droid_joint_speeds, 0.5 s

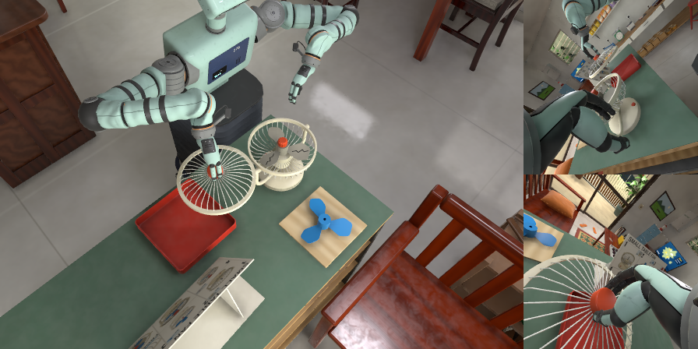R joints 108 102 -72 127 -135 109 -135, 461 -343 248, 0 1 -100, 86 -51 0, 37, tips 12 13 104, 19 61 105, 3 63 106. L joints 65 70 -31 138 109 -69 30, 383 83 177, 7 -20 -98, -32 92 -21, 42, tips 13 -11 105, 17 -65 105, 3 -67 105. Torso joints 176. Base. Camera 1000 -688 1230, -38 37 -85, 69 72 1

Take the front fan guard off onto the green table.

[-0.30, 0.43, -0.11, -0.17, 0.01, -0.36, 0.06, 0.73, 0.000, 0.000, 0.000, 0.000, 0.000, 0.000, 0.000, 0.002, 0.002, 0.94, -0.30, -0.54, -0.24, -0.09, -0.54, 1.29, 0.48, -0.001, 0.009, 0.002, 0.000, -0.010, 0.001, 0.000, -0.003, 0.001, 0.000, 0.000, 0.000, 0.000]
